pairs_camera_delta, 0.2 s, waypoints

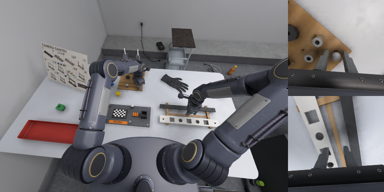R 288 100 761, 0 53 85, 26 -82 51, 36. L -41 -82 942, 0 53 85, 49 74 -46, 34. Base. Head 0 58. Camera 786, 0 -53 -85

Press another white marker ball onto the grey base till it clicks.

R: position x=+0 y=+0 z=+0 rotation rx=+0.0 ry=+0.1 rz=+0.0 | L: position x=+0 y=+0 z=+0 rotation rx=+0.0 ry=+0.3 rz=-0.2 grip=-25 | base forward=+0 left=+0 turn_left=+0.0 | head pan=+0.0 tilt=-0.1
